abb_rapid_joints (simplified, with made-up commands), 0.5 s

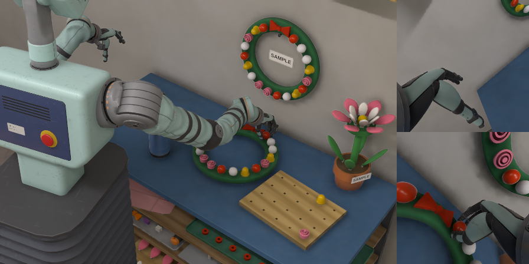R joints 41 25 -11 43 10 -50 56, 625 -409 728, 6 -14 -99, 88 -45 11, 21, tips 14 20 105, 17 55 105, 0 52 104. L joints 35 17 -12 107 41 -96 47, 570 146 970, 25 -5 -97, -95 16 -26, 81, tips 13 10 103, 18 -89 104, 3 -90 105. Torso joints 273. Base. Camera -930 -814 2021, 72 31 -63, 39 -92 0
T_ROB_R: MoveAbsJ [40.6,24.9,-11.1,42.8,10.3,-50.1,56.0], v10, fine, tool0;
T_ROB_R: g_MoveTo 20.9;
T_ROB_R: Set_thumb [14.1,19.9,104.6];
T_ROB_R: Set_index [17.1,54.6,104.6];
T_ROB_R: Set_middle [-0.1,52.1,104.1];
T_ROB_L: MoveAbsJ [35.5,16.7,-11.8,107.5,40.5,-96.3,47.0], v10, fine, tool0;
T_ROB_L: g_MoveTo 80.6;
T_ROB_L: Set_thumb [12.7,10.3,103.3];
T_ROB_L: Set_index [17.8,-89.0,104.3];
T_ROB_L: Set_middle [3.5,-89.5,105.3];
Set_torso [272.9];
Set_base [0.0,0.0,0.0];

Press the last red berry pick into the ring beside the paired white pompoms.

T_ROB_R: MoveAbsJ [37.2,26.5,-6.9,57.4,16.1,-63.2,54.9], v150, fine, tool0;
T_ROB_R: g_MoveTo 46.2;
T_ROB_R: Set_thumb [12.6,7.1,104.5];
T_ROB_R: Set_index [18.4,71.7,105.5];
T_ROB_R: Set_middle [0.9,68.8,105.0];
T_ROB_L: MoveAbsJ [35.4,16.7,-11.7,107.7,40.6,-96.4,47.0], v10, fine, tool0;
Set_base [-0.2,0.0,0.0];
